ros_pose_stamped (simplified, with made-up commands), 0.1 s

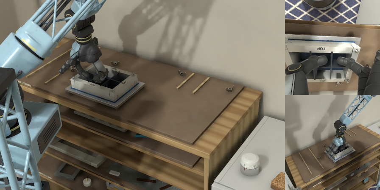R 627 -32 73, 12 1 -99, 33 94 5, 26, tips 0 -26 161, 30 125 157, 0 23 163, -30 124 157. Camera -851 -687 1010, 80 25 -54, 25 -97 -6
pose: {position: {x: 0.6266, y: -0.0320, z: 0.0729}, orientation: {x: 0.168, y: 0.984, z: 0.017, w: 0.058}}
gripper: {position: 0.0261}
thumb: {thumb_x: 0.0000, thumb_y: -0.0262, thumb_z: 0.1607}
index: {index_x: 0.0303, index_y: 0.1246, index_z: 0.1571}
middle: {middle_x: 0.0000, middle_y: 0.0231, middle_z: 0.1628}
ring: {ring_x: -0.0303, ring_y: 0.1244, ring_z: 0.1571}

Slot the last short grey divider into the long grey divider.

pose: {position: {x: 0.6267, y: -0.0320, z: 0.1038}, orientation: {x: 0.168, y: 0.984, z: 0.020, w: 0.058}}
gripper: {position: 0.0167}
thumb: {thumb_x: 0.0000, thumb_y: -0.0202, thumb_z: 0.1587}
index: {index_x: 0.0303, index_y: 0.1247, index_z: 0.1573}
middle: {middle_x: 0.0000, middle_y: 0.0171, middle_z: 0.1609}
ring: {ring_x: -0.0303, ring_y: 0.1245, ring_z: 0.1569}
